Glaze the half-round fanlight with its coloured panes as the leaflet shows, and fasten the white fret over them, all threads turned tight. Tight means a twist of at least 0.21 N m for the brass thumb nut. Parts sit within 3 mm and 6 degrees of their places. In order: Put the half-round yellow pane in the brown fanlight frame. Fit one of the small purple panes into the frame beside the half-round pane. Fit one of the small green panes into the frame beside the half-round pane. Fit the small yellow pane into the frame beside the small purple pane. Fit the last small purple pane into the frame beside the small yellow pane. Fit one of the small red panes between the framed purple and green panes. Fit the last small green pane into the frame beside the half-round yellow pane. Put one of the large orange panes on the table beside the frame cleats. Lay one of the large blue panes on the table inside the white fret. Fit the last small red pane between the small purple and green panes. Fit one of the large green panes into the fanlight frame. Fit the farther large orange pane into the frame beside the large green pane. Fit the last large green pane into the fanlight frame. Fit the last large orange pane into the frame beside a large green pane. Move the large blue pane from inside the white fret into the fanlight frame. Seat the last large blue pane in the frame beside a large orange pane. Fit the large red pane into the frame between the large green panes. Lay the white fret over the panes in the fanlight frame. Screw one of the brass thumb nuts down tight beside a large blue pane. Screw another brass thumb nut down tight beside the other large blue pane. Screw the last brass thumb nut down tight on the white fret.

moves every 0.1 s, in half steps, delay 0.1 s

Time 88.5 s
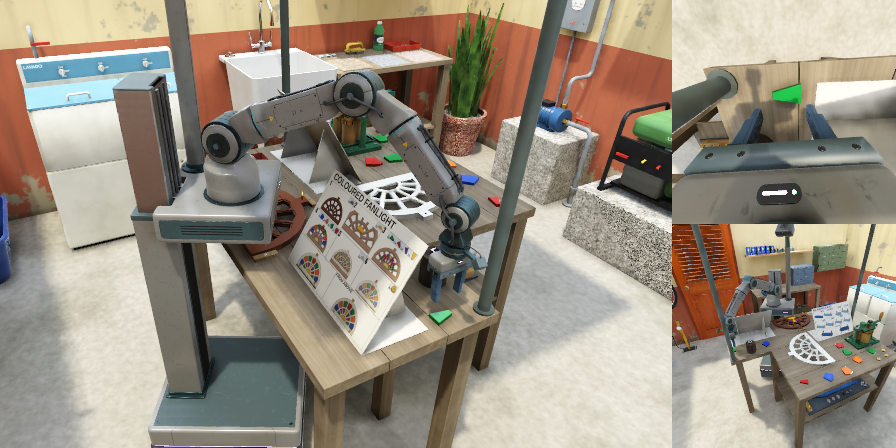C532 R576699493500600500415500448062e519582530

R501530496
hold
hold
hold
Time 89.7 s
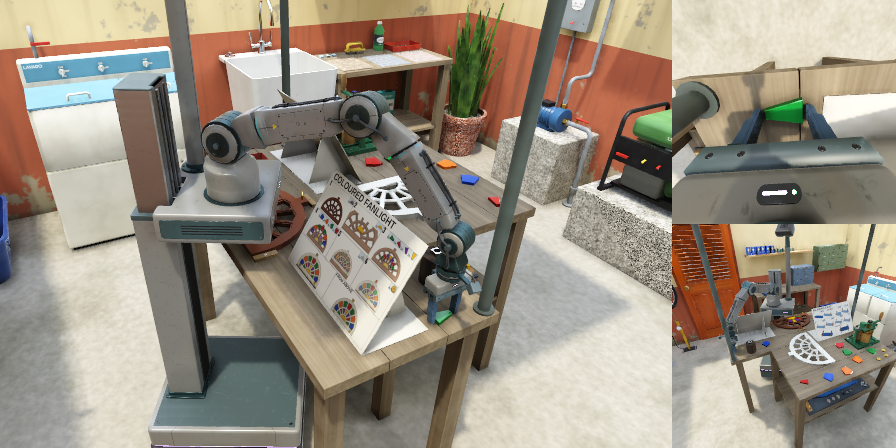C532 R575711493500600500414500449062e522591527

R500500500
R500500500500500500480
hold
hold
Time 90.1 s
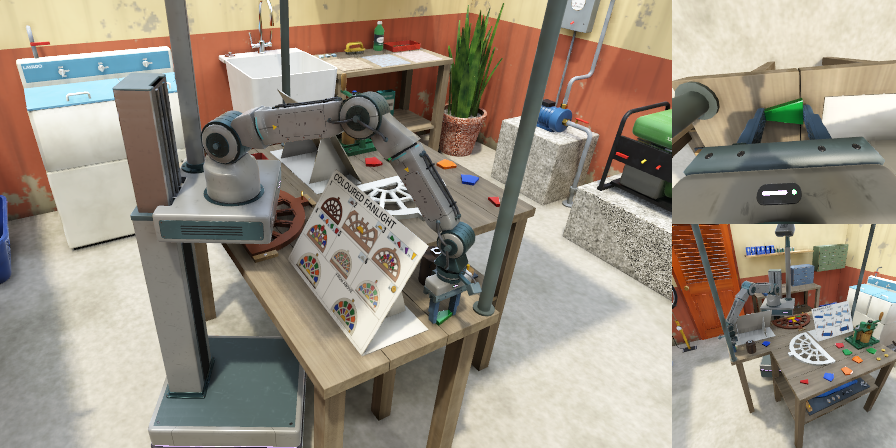C532 R575712493500600500414500449053e522591527

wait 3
R498476501
R498448501
R500414500
R499394502
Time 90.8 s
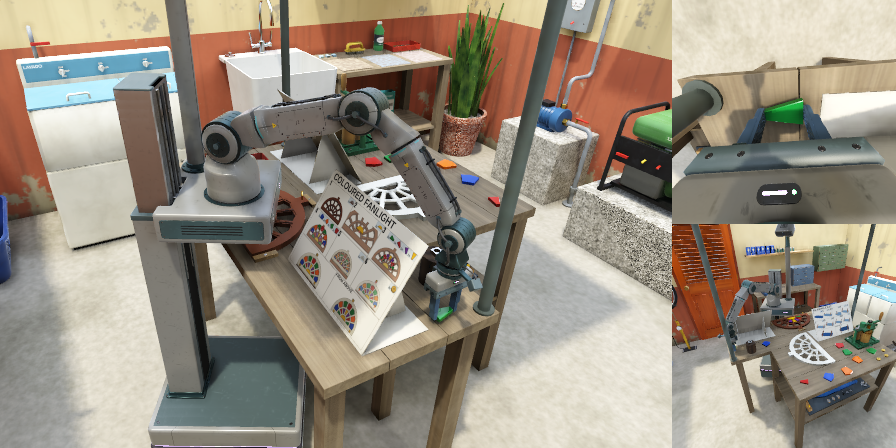C532 R575705493500600500414500449053e520585528

R498380515500494500500
R494378533500486500500
R492398561500476500500
R489422585500468500500
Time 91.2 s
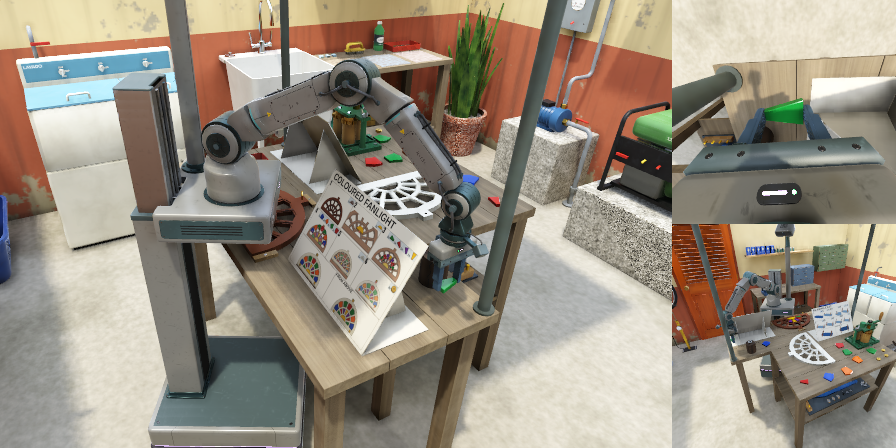C532 R575681497501600500417501444053e513568535

R488456604499462502500
R488478610499458502500
R487494613501454502500
R488498610500452500500
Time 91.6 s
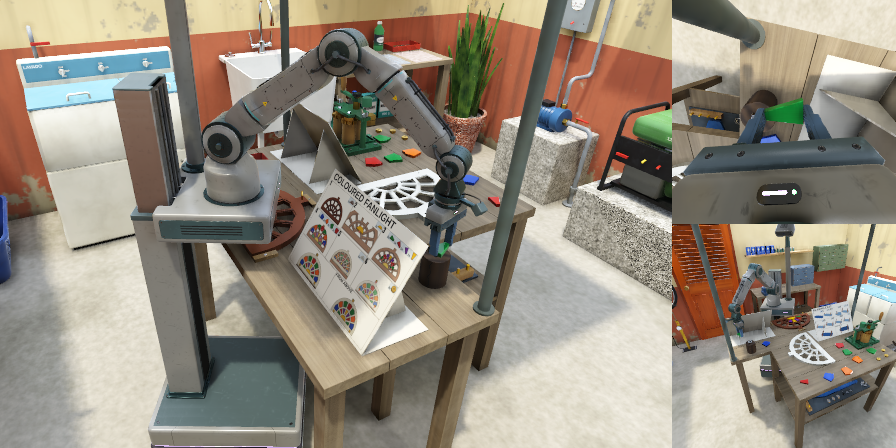C532 R572673518500600500436500423053e508558545

R487500609500452500500
R489500606500452500500
R488500604501450502500
R487498602500448500500
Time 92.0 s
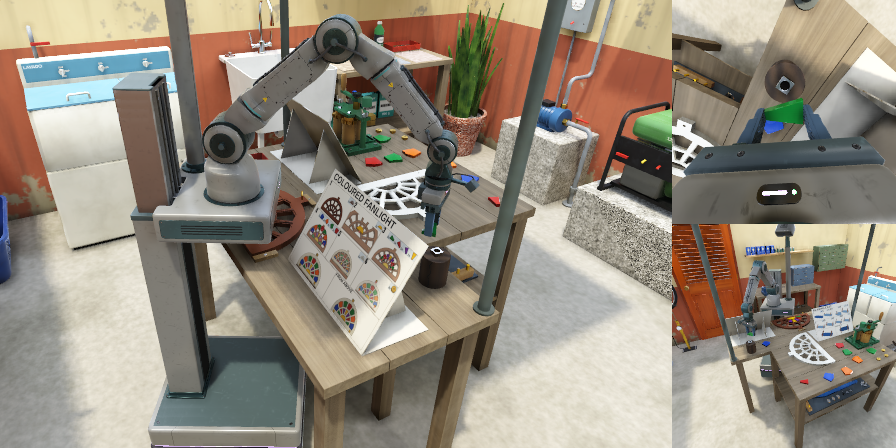C532 R570673540500600500466500406053e505554553

R487500602500448500500
R487500602500446500500
R489500602501446502500
R489500600500446500500
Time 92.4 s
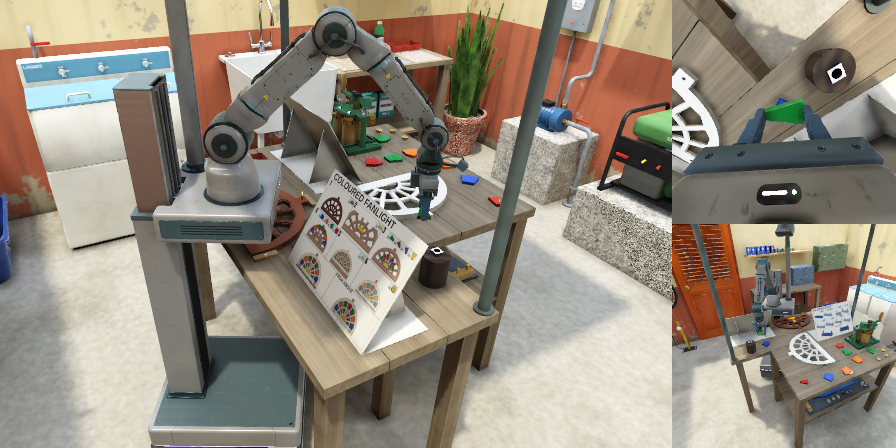C532 R567673558500600500498500400053e504552558

R489500600502446499500
R486500598502446499500
R488500598500446500500
R489500600500446500500
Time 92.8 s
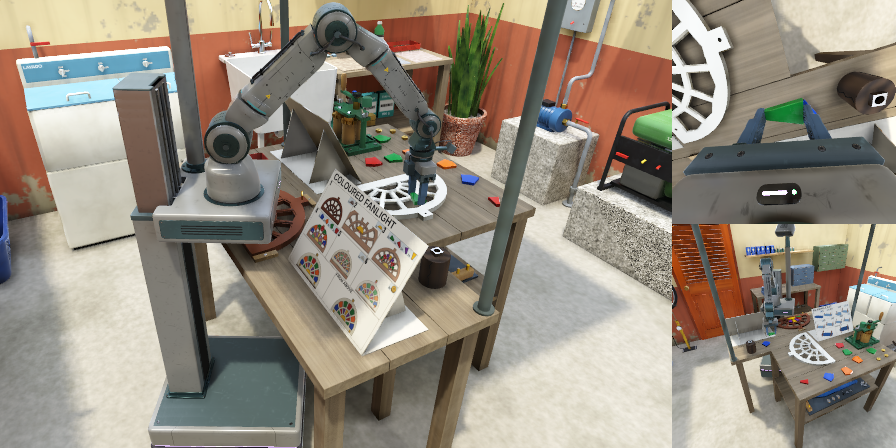C532 R565673581500600500540500409053e503552566

R489500600500446500500
R487500600500446500500
R489498600500446500500
R487498602500446500500
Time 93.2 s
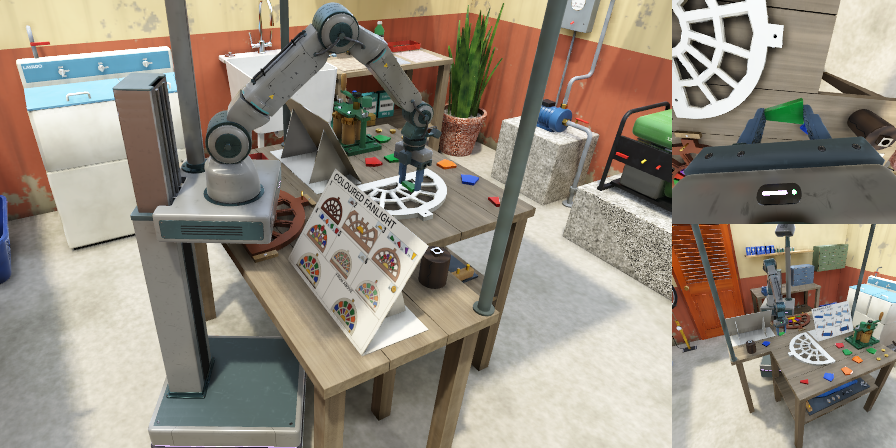C532 R562673601500600500572500431053e504554573

R487500602500448500500
R488500604500448500500
R488500604500450500500
R489500606500450500500
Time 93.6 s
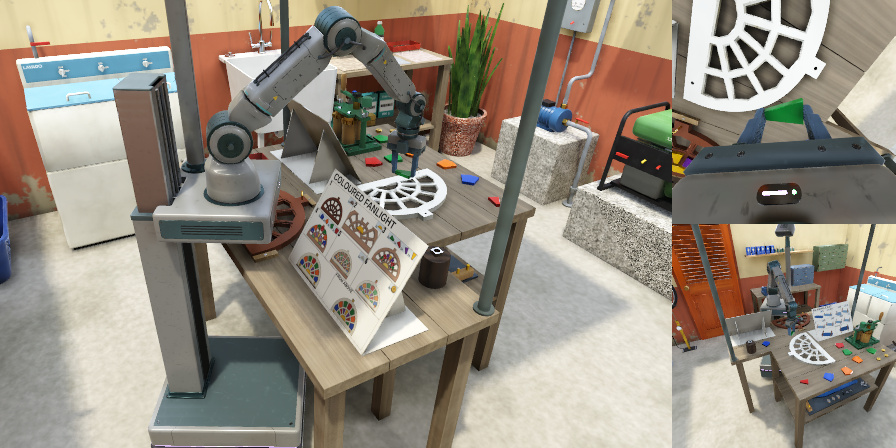C532 R560673622500600500593500462053e506558582

R487500609500452500500
R486498611500454500500
R485500614502456499500
R485500615502458499500
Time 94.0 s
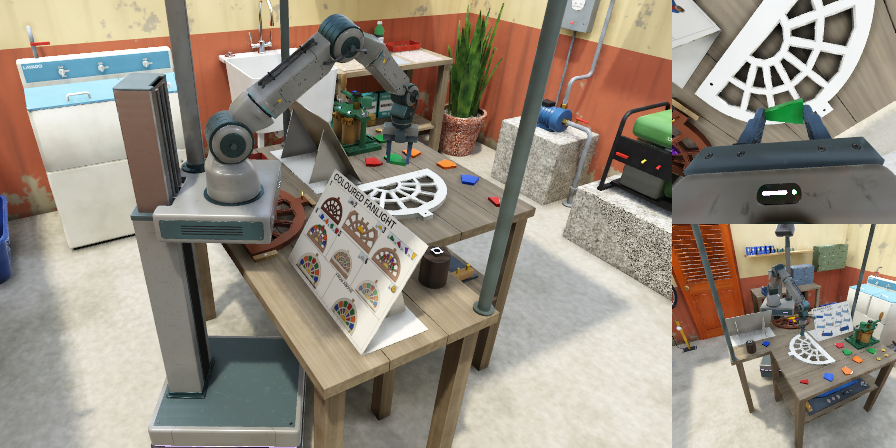C532 R557673644499600500600501495053e508566592

R486508617499462498500
R486520617499466498500
R486544605500478500500
R490564583502490499500
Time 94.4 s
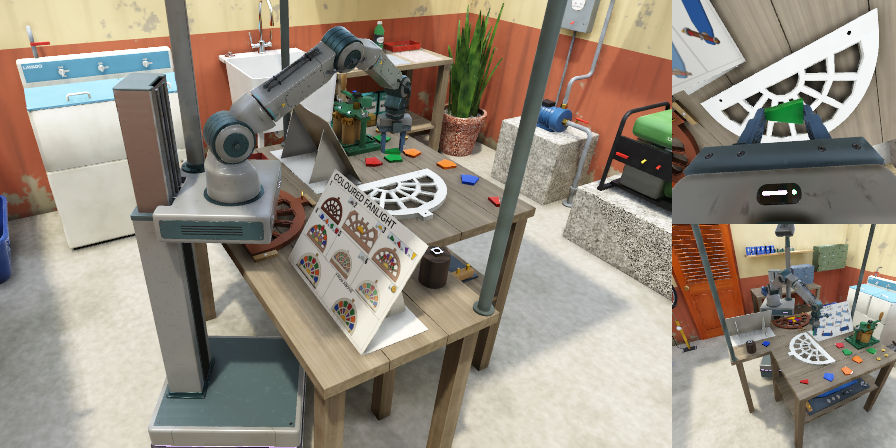C532 R555675665500600500598500519053e508574603

R495576552
R499570525
R502544508
R502518499
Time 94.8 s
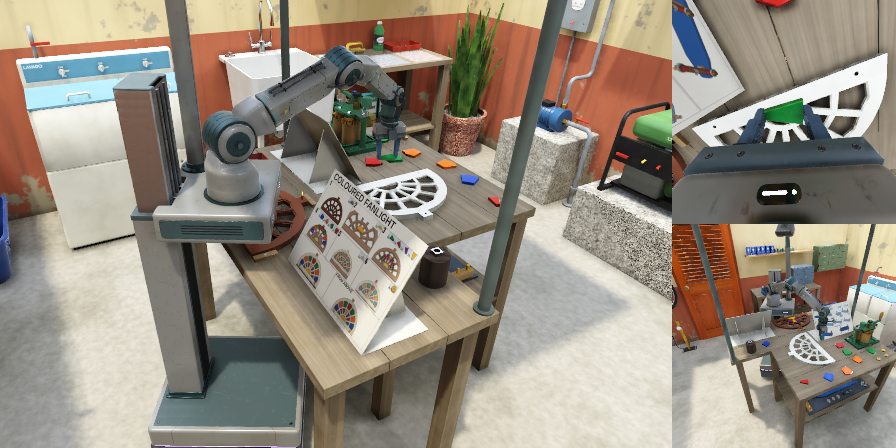C532 R553688678500600500597500523053e509589613

hold
R499498498
R500498500
hold
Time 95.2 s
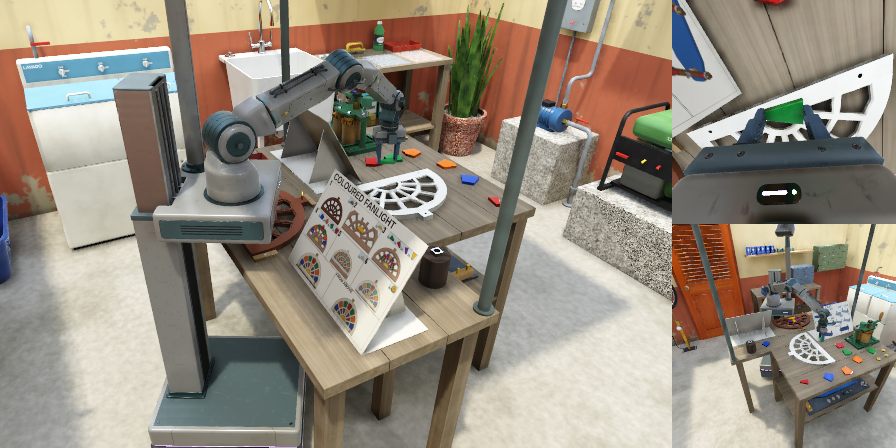C532 R554691678500600501597500523053e510590613

B498500498
B494500495
B488500490
B481500486
